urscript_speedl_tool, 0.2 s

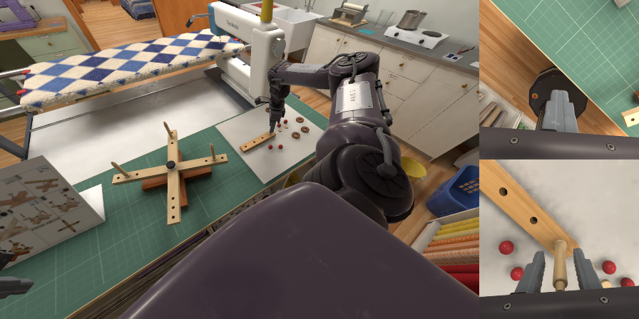R 168 578 626, 0 100 0, 9 0 100, 36. L -419 392 -19, 0 100 0, 27 0 96, 0. Base. Head -44 54. Camera 655, 0 81 58, 100 0 0

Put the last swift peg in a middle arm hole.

speedl(in_tool([-0.004, -0.003, 0.003, -0.03, 0.00, 0.00]), a=5) # right
rq_move(255) # right
speedl(in_tool([0.000, 0.000, 0.000, 0.00, 0.00, 0.00]), a=5) # left
rq_move(255) # left
set_base([0.000, 0.000, 0.00])
set_head([0.00, 0.00])
